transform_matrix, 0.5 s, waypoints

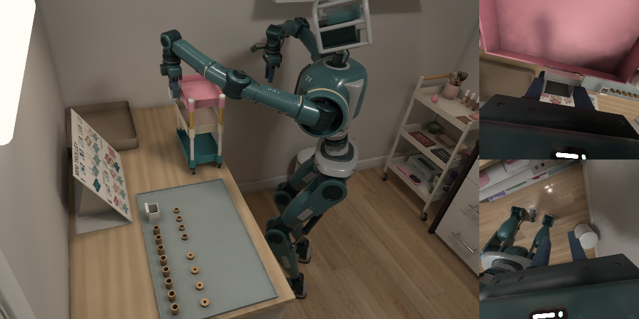R 303 -197 297, 1 0 -100, 48 -88 0, 34. L 624 153 339, 0 -2 -100, -57 82 -2, 49. Base. Camera 93 1391 1049, 15 -77 -61, -97 -24 7
right matrix: 0.875 0.483 0.011 0.303 0.483 -0.875 0.003 -0.197 0.011 0.003 -1.000 0.297; gripper: 0.034
left matrix: -0.822 -0.569 0.004 0.624 -0.569 0.822 -0.019 0.153 0.007 -0.018 -1.000 0.339; gripper: 0.049
base: 0.000 0.000 0.000

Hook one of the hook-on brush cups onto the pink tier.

right matrix: 0.875 0.483 0.010 0.302 0.483 -0.875 0.003 -0.197 0.010 0.003 -1.000 0.297
left matrix: -0.822 -0.569 0.003 0.619 -0.569 0.822 -0.027 0.149 0.013 -0.024 -1.000 0.336; gripper: 0.039
